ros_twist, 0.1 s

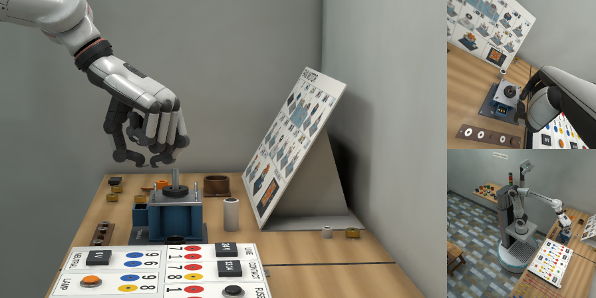R 503 113 133, -1 0 -100, 100 -10 -1, 0, tips 25 51 155, 26 80 157, 9 63 91, -14 61 82, -31 58 74. Base. Camera 672 -1046 390, -4 98 -19, 100 4 0

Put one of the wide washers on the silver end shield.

twist: {linear: {x: 0.156, y: -0.014, z: 0.044}, angular: {x: -0.01, y: 0.01, z: 0.65}}
gripper: {position: 0.000}
thumb: {thumb_x: 0.000, thumb_y: 0.000, thumb_z: 0.000}
index: {index_x: 0.000, index_y: 0.000, index_z: 0.000}
middle: {middle_x: 0.000, middle_y: 0.000, middle_z: 0.000}
ring: {ring_x: 0.000, ring_y: 0.000, ring_z: 0.000}
little: {little_x: 0.000, little_y: 0.000, little_z: 0.000}
cmd_vel: {linear: {x: 0.000, y: 0.000}, angular: {z: 0.00}}
